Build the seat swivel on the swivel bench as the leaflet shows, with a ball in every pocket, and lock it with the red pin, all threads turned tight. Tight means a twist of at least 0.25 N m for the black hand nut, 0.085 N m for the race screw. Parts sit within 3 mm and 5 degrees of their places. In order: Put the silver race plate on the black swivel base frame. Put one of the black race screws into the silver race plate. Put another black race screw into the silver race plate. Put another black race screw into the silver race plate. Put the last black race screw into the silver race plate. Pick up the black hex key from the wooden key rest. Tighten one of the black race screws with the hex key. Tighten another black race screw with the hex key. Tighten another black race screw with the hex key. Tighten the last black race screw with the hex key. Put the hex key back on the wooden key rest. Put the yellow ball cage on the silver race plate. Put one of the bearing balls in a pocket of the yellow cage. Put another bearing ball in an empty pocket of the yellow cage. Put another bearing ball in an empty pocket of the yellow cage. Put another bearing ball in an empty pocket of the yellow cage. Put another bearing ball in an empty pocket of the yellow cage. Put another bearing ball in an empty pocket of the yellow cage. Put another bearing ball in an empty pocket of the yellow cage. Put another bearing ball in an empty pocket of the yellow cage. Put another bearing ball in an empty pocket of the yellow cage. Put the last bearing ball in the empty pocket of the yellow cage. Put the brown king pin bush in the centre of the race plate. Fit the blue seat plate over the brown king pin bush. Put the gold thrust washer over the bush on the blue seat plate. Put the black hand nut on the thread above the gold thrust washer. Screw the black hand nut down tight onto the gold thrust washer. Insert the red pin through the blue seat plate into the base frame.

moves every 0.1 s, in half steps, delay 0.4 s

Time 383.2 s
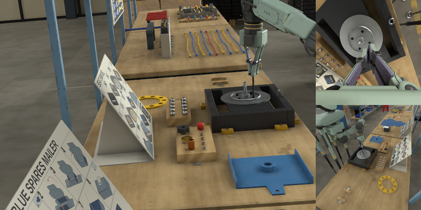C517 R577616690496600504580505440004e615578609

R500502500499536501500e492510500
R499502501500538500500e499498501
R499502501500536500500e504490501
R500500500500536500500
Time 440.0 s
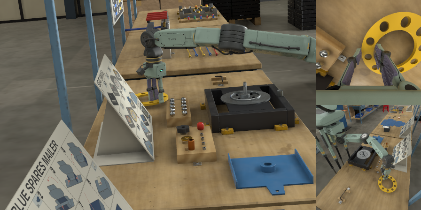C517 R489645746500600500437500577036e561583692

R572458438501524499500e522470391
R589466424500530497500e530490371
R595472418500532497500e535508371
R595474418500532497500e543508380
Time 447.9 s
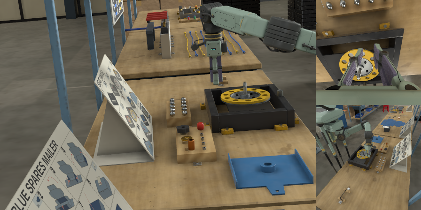C517 R540627712501600500512500599029e585576639

R442528529
R472524513500498506500
R489516503
hold
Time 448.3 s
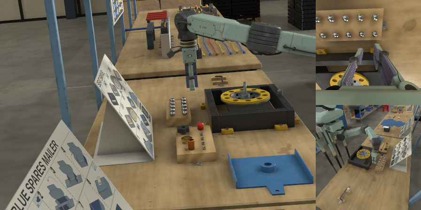C517 R519633723502600500503500600029e577581659

hold
hold
hold
R504512501
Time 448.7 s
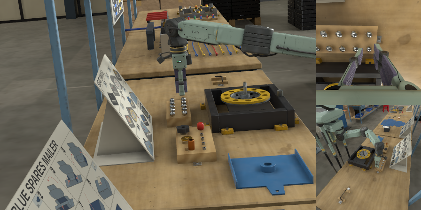C517 R513638726500600500501500600029e577583662

R506526503
R504534501
R503532500500500500471
R500518500
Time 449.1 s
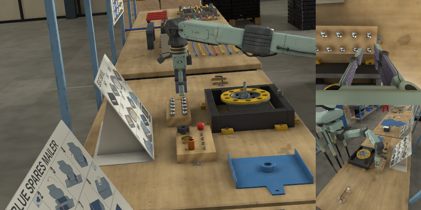C517 R513638726500600500501500600029e577583662

hold
hold
hold
hold
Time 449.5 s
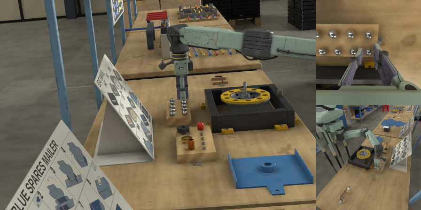C517 R514645726500600500501500600023e576586661

hold
hold
R500498500
R500484500
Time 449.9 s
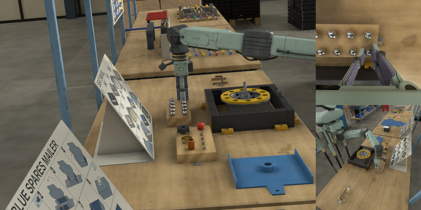C517 R514645727500600500501500600018e576586661

R504466498
R524442492
R549428485
R579440474
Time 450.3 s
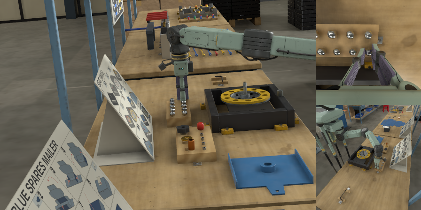C517 R514642727500600500501500600018e576585661

R604458464500500497500
R615468461
R617472462e541476421
R620472462e535500424
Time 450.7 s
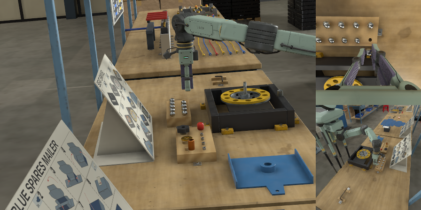C517 R524631723498600500501500600018e580577652

R620472462e537504429
R615472461e542494435
R614474462
R613480464
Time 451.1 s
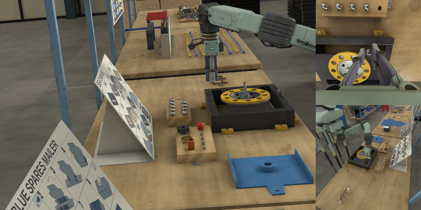C517 R553623714499600500501500600018e589572634

R603490466
R581508473
R553528483
R531542493
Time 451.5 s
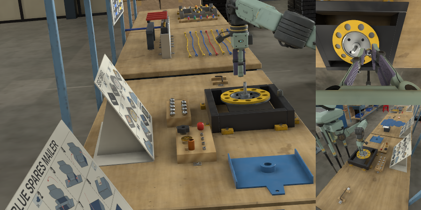C517 R577618706499600500501500600018e599569621

R515546495
R508542497
R503534500
R501518501
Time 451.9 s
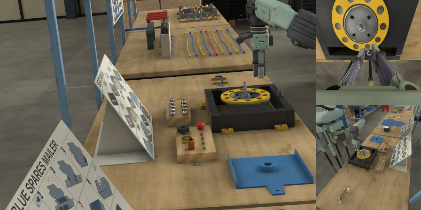C517 R587625703500600500501500600018e604570615

R500506500
hold
hold
hold
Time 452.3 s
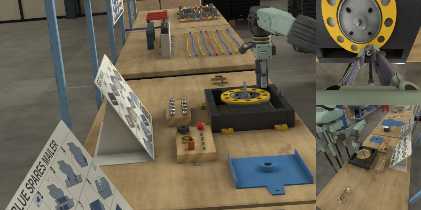C517 R588631703500600500501500600018e604573614

R500506500
R500514500
R500518500
R500518500
hold
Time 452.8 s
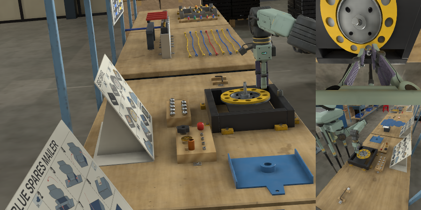C517 R588632702500600500501500600018e604573614

R500504500500500500510
R500500500
hold
hold
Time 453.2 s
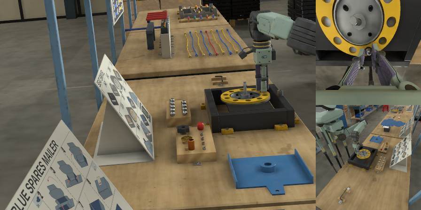C517 R588635702500600500501500600018e603575613

R500498500
R500486500
R497468500e501494501
R487440502e502484507
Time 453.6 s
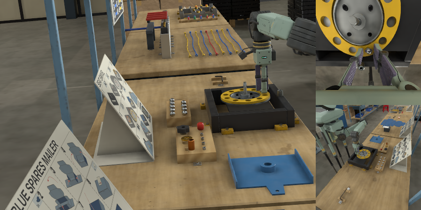C517 R588635702500600500501500600028e603575613

R469422505e499474516
R436436512e485478529
R402462520e467490543
R387492522e459504546
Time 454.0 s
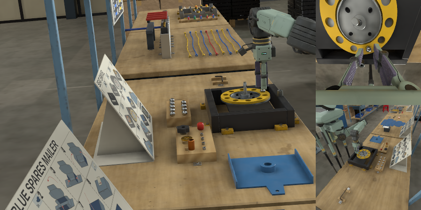C517 R587628703500600500501500600028e604573614

R381510522e455512551
R378516522e453518552
R379518521
R377520521
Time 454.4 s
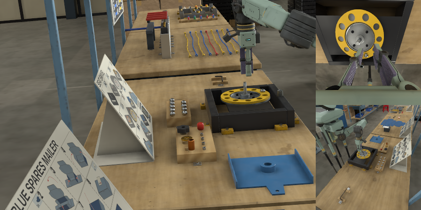C517 R565619707501600500501500600028e598570622

R379520521
R381524522
R388532520
R412546515
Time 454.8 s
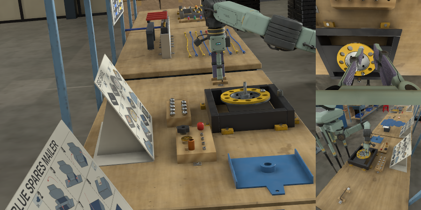C517 R543622711502600500501500600028e588574635

R437558511
R462568506
R479572503
R490560502
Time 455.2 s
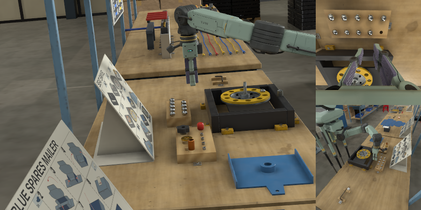C517 R520628715502600500501500600028e580580650

R497542500
R500520500
hold
hold
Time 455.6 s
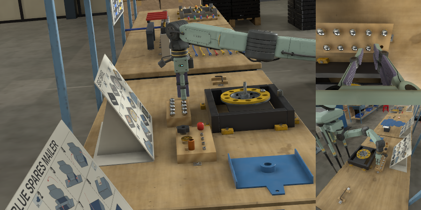C517 R514642716501600500501500600028e577587653

R500500500500500500472
hold
hold
hold
hold
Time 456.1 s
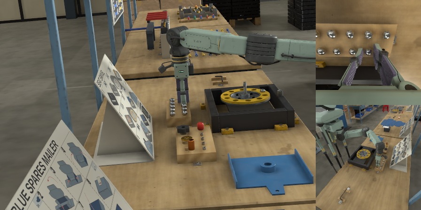C517 R514645716500600500501500600026e577588652

hold
hold
hold
R500498500
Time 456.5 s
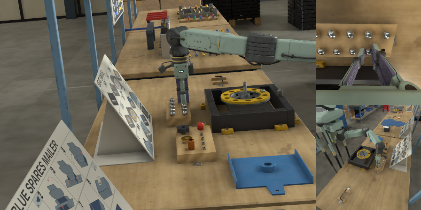C517 R514645716500600500501500600018e577588652

R500486500
R501466499
R514438496
R531416490
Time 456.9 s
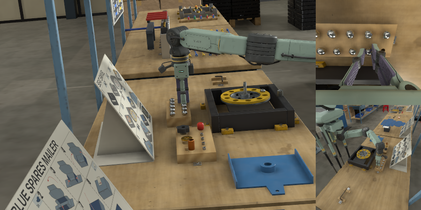C517 R514644716500600500501500600018e577588652

R561418480
R589436470
R606460463
R613474461e548484414
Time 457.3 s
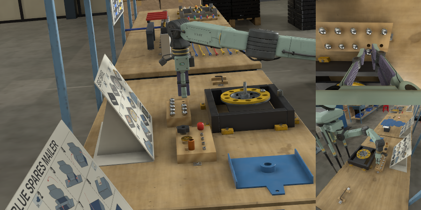C517 R519630715500600500501500600018e579582650

R618480461
R615482461
R617482459
R617482459
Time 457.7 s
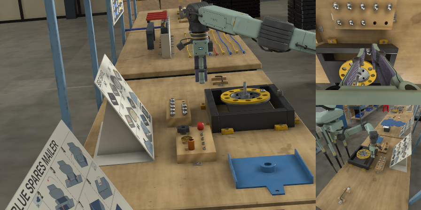C517 R539622708499600500501500600018e589574633

R614486462
R613494464
R588512471e541510457
R565528478e528520466
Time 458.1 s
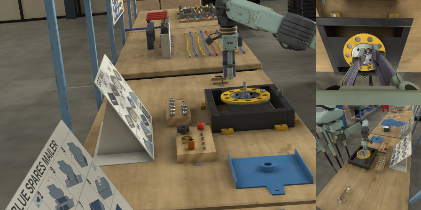C517 R564618699499600500501500600018e601571618

R542540486
R526544491
R518548495
R510548498
